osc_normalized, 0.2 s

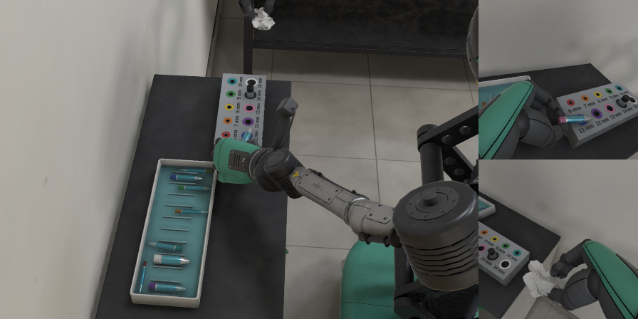R 500 -238 120, -8 36 -93, 97 23 1, 9, tips 12 28 125, 24 53 125, 9 50 127, -10 43 56, -22 42 51. L 489 79 52, -5 -71 -70, -100 7 0, 0, tips 15 -36 124, 17 -58 125, 7 -44 64, -10 -41 57, -21 -41 52. Base. Camera 385 897 960, 9 -65 -75, -99 -13 0

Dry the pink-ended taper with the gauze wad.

[0.000, 0.000, 0.000, 0.000, 0.000, 0.000, 1.00, 0.000, 0.000, 0.000, 0.000, 0.000, 0.000, 0.000, 0.000, 0.000, 0.000, 0.000, 0.000, 0.000, 0.000, 0.000, 0.001, 0.000, 0.014, 0.000, 0.000, 0.000, 1.00, 0.000, 0.000, 0.000, 0.000, 0.000, 0.000, 0.000, 0.000, 0.000, 0.000, 0.000, 0.000, 0.000, 0.000, 0.000, 0.000, 0.000, 0.000]
